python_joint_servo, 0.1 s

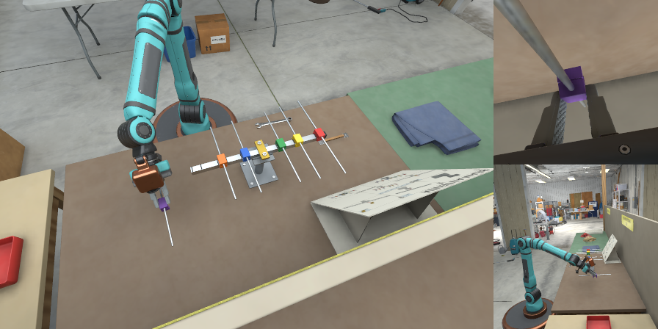R joints 28 -4 113 40 29 -52, 708 -265 102, 76 -5 -64, 7 100 0, 24. Camera 1066 -164 788, -46 25 -85, 44 90 3
arm.servo_j([0.489, -0.069, 1.975, 0.692, 0.509, -0.902])
arm.gripper.move(0.024)

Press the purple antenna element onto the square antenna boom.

arm.servo_j([0.419, -0.142, 1.958, 0.508, 0.539, -0.661])
arm.gripper.move(0.000)
